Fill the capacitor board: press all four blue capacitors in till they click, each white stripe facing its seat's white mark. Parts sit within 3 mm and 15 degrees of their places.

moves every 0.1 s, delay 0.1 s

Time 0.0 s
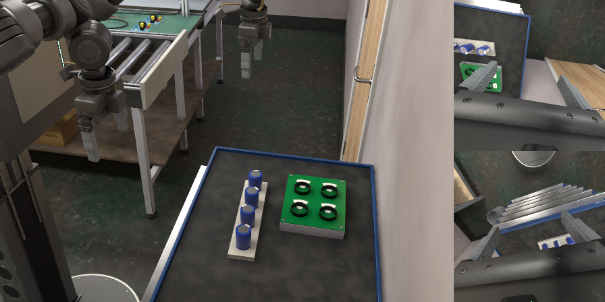C534 R439637454500600500530500596110e421557395 L517632536500600500529500596110e473554581

hold
B502500495
B508500483
B515500466
R502501497 L502501496 B522499451
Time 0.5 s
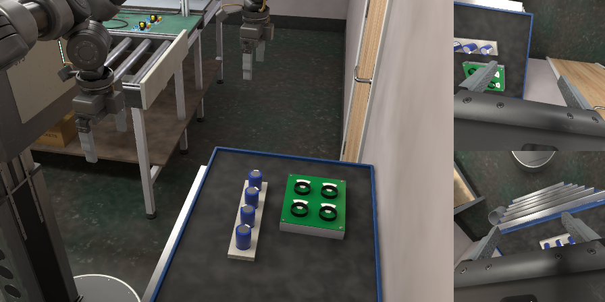C534 R438637452500600500533500595110e420557394 L519632532500600499533501595110e476554579

R502502495 L503501494 B527498439
L502501494 B530498433
B530498433
B529498436
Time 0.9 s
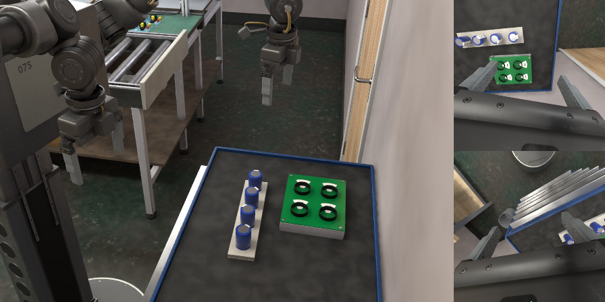C534 R437637432500600500550500587110e409557381 L532633496500600500549500587110e496554553

B526499442
B521499454
B514499468
R500499502 L500499503 B507500484
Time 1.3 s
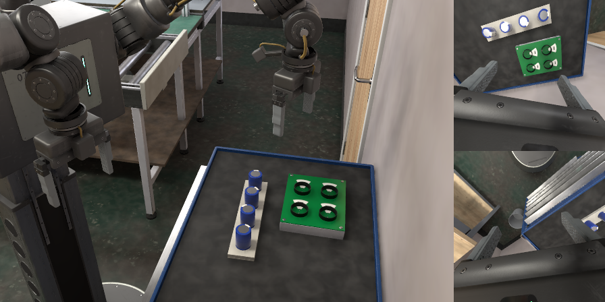C534 R433637417500600500563500578110e396557370 L536633465500600500563500578110e512554525

L499499505
hold
hold
hold
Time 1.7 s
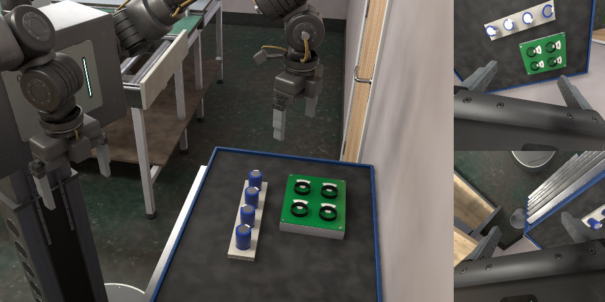C534 R432637417500600500564500577110e394557369 L536632463500600500564500577110e514554521

hold
hold
R500500500
hold
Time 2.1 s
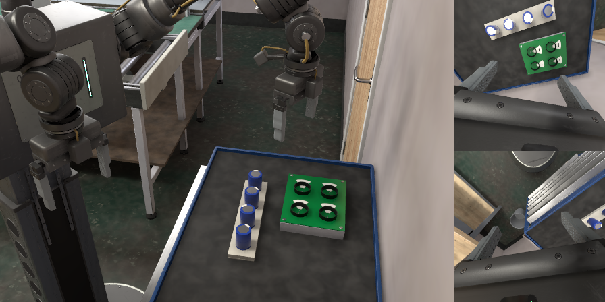C534 R433637416500600500564500577110e394557369 L537633462500600500564500577110e514554521

hold
hold
L497501504500502500460
L492503509500505500460
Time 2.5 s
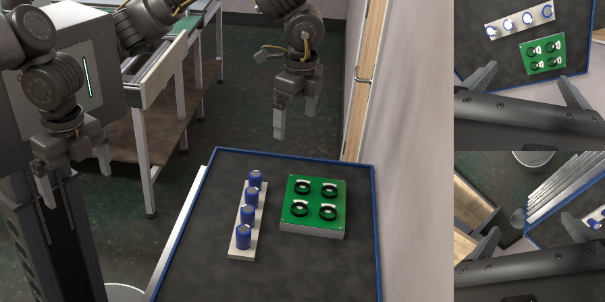C534 R433637417500600500564500577110e394557369 L536633464500600500565500576110e514554522

L486510519500509500460
L481519527500513500460
L479529530500514500462
L481537528500513500500e512516527
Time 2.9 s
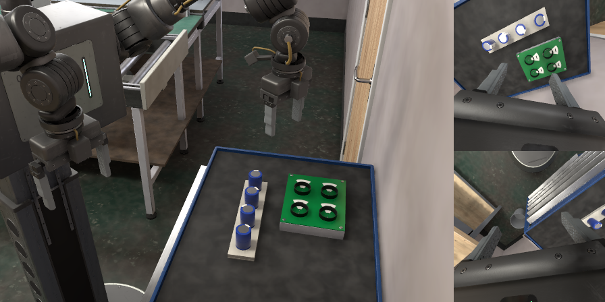C534 R433637417500600500564500577110e394557369 L530638471500600500574500567070e516556529

L483542524500511501500e512519521
L485544520500510501500e512521515
L485546518500509501500e513525511
L486546517500508500500e516534510
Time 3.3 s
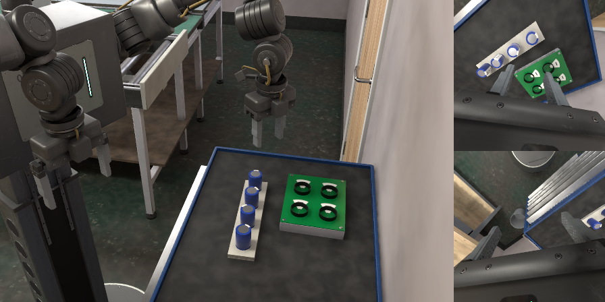C534 R433637417500600500564500577110e394557369 L524655481500600500584500554053e521563539

L488545516500508500500e516536508
L491542514500507500500e512531505
L494531510500505500500e507520502
L495520506
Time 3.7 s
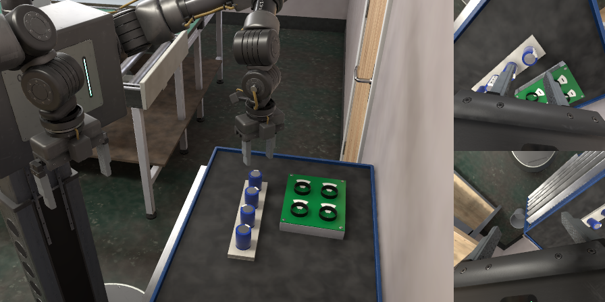C534 R433637417500600500564500577110e394557369 L519674487500600500589500545053e527576541

L497509502500501500500
hold
hold
hold
L500506500
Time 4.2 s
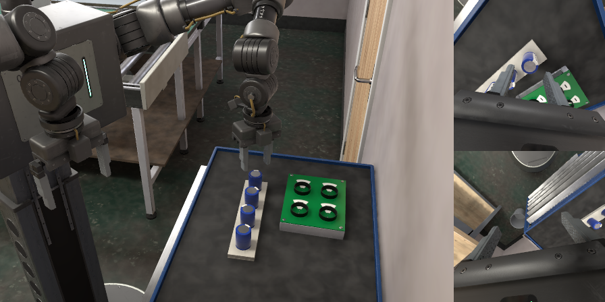C534 R433637417500600500564500577110e394557369 L518677488500600500590500544053e528580542

L500513500e504513499
L500520501e506522500
L500523501
L500524500
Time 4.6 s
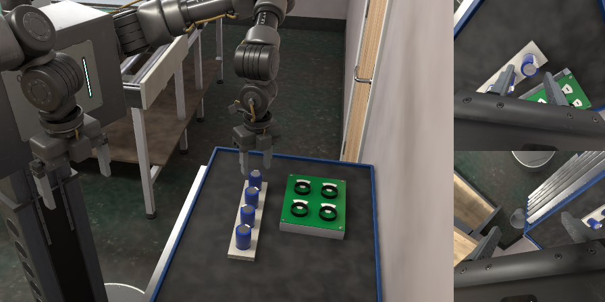C534 R433637417500600500564500577110e394557369 L518682488500600500590500544053e529585541

L500521500
L500516500
L499511500
hold
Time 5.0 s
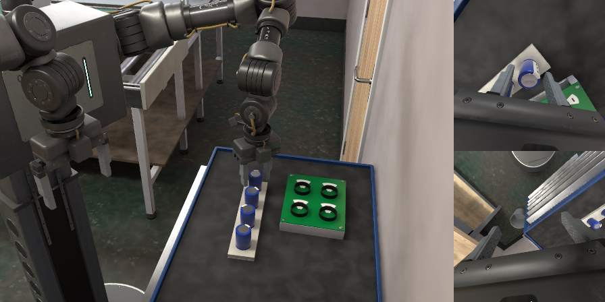C534 R433637417500600500564500577110e394557369 L518691489500600500590500544053e531591540

hold
hold
L500500500500500500460
L500500500500500500460
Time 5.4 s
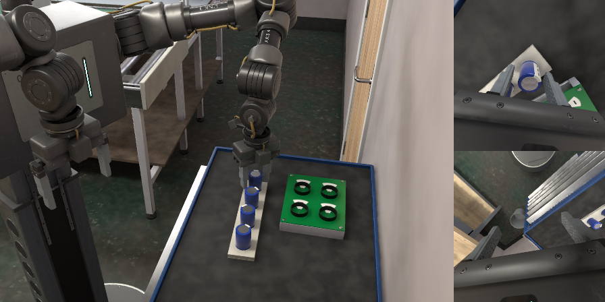C534 R433637417500600500564500577110e394557369 L518692488500600500590500544053e531592540

L500500500500500500460
L500500500500500500464
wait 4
L500493500
L501484500
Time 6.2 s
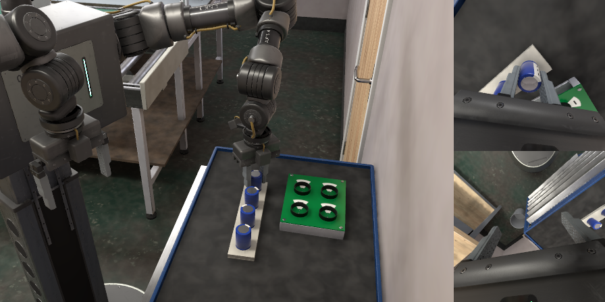C534 R433637417500600500564500577110e394557369 L518692488500600500590500544034e531592540

L504470499
L510460498
L523460495
L536467492e495480501
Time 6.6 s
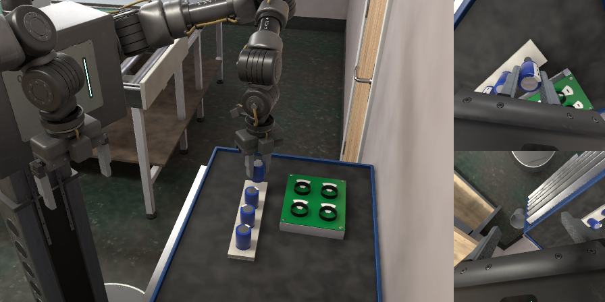C534 R433637417500600500564500577110e394557369 L520681488500600500590500544034e530586542

L546478489500501500500e496485493
L551489488
L554496488
L553498489
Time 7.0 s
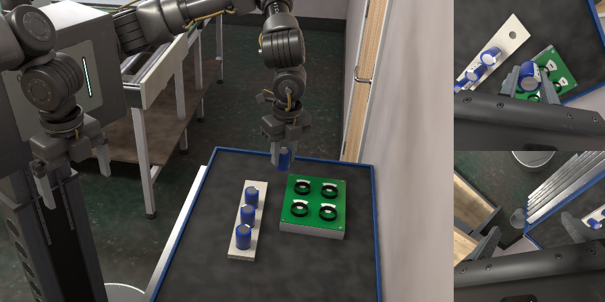C534 R433637417500600500564500577110e394557369 L537671484499600500590501543034e528580541

L551500489500501499500
L547500490
L535501492
L522500495
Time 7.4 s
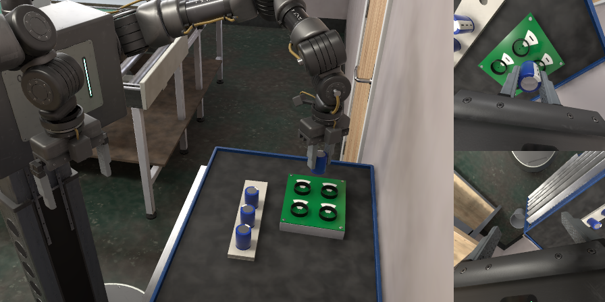C534 R433637417500600500564500577110e394557369 L560671479499600500591501542034e528583528

L510501498
hold
L500500500
hold
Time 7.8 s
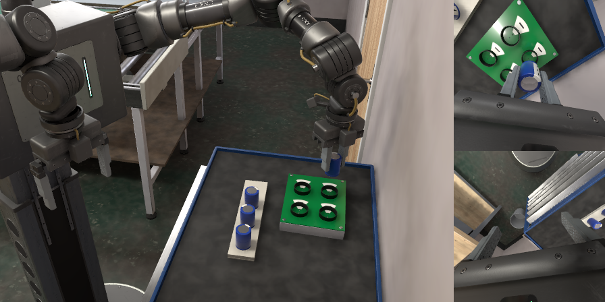C534 R433637417500600500564500577110e394557369 L564671478500600500591500542034e528584525

hold
L500506500
L500514500
L500522500
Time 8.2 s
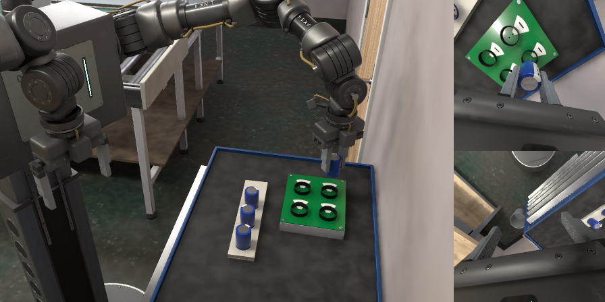C534 R433637417500600500564500577110e394557369 L565673478500600500591500542034e528584525

L500525501
L500524501
L500520500
L500515500
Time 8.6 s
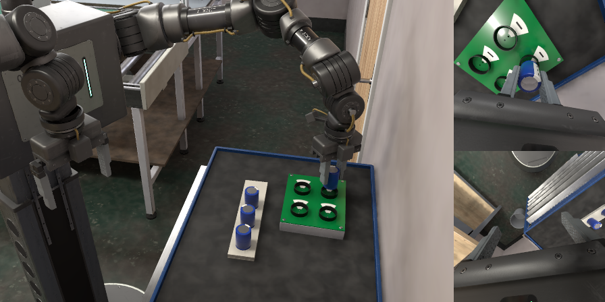C534 R433637417500600500564500577110e394557369 L565682478500600500591500542034e530590525

L500511500
L499509500
L499509500
L500511500
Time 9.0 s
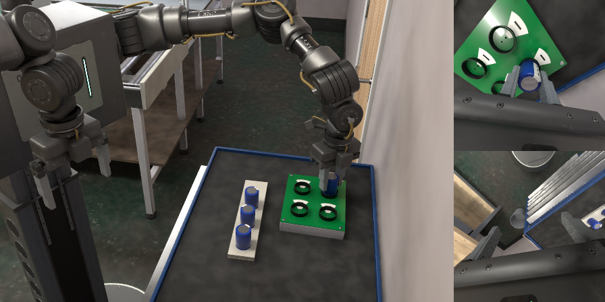C534 R433637417500600500564500577110e394557369 L565686478500600500591500542034e530593524

L500515500
L500517500
L500519501
L500518501
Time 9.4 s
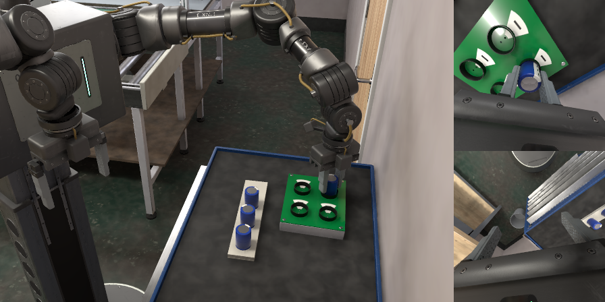C534 R432637417500600500564500577110e395557369 L565688478501600499591500542034e530595524

hold
hold
L500511501
L500505501
L500501501
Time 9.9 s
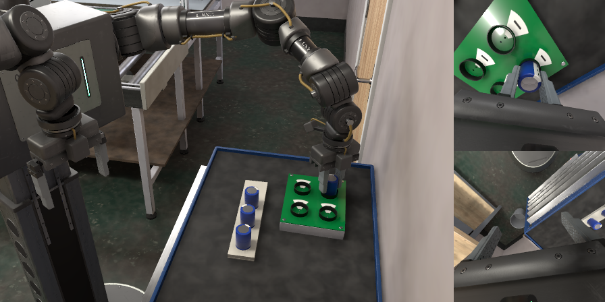C534 R432637417500600500564500577110e394557369 L565688478501600499591500542034e530595524

L500499501
L500498501
hold
hold
L500499500500500500500
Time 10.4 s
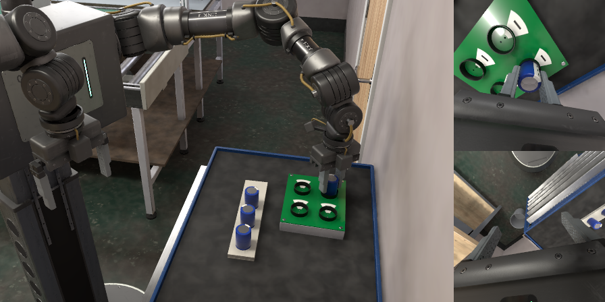C534 R433637416500600500564500577110e394557369 L565688478500600499591500542034e530595525

hold
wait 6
L500500500500500500520
hold
hold
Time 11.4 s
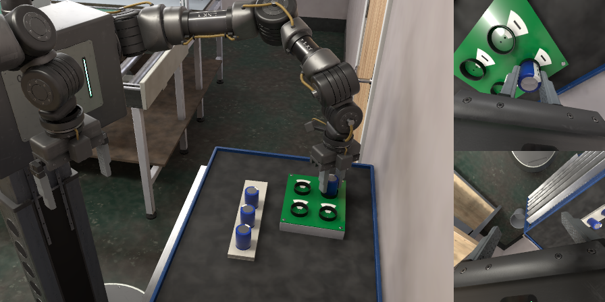C534 R433637417500600500564500577110e394557369 L565688478500600499591500542041e530595524

hold
hold
hold
L499492501
L498483501
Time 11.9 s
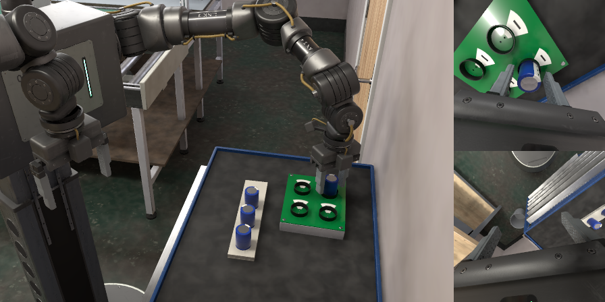C534 R433637417500600500564500577110e394557369 L565687478500600499591500542054e530594525

L492472499500501500500
L482467498500504500500
L467472496501508500500
L455483494501511500500
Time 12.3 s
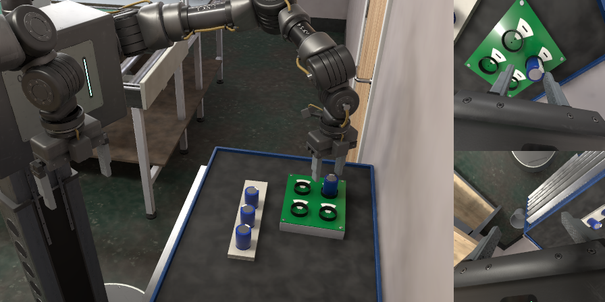C534 R433637417500600500564500577110e394557369 L560676478500600499592500538054e530588527

L448493493500512501500e498489509
L447499493500512501500e498491505
L447504493500512501500
L447506492500513500500
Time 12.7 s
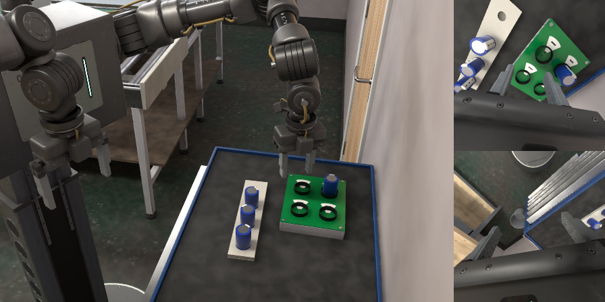C534 R433637417500600500564500577110e394557369 L539674475500600500597500522054e529583531

L449508492500513501500
L454509493500511501500
L465508495500508501500
L477506497500505501500
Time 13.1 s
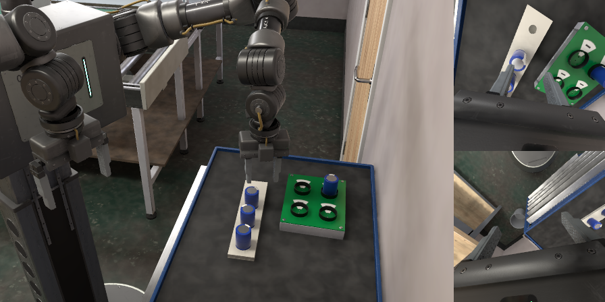C534 R433637417500600500564500577110e394557369 L518677472500600500600500505054e529584527

L490503499
L497502500500501500500
hold
hold
